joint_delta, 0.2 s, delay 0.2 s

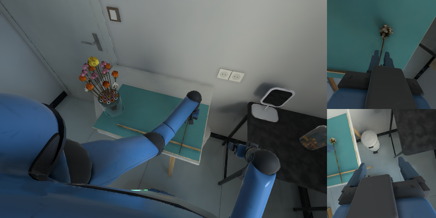R joints 1 -9 134 0 -93 0, 459 -220 179, 53 0 -85, 0 -100 0, 94. L joints -17 31 64 1 -95 21, 592 60 55, -1 -1 -100, 7 -100 1, 18. Torso joints 737. Base. Head 22 54. Camera 98 28 834, 55 22 -81, 37 -93 0

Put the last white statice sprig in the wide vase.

L496500464493537498500 B500500500
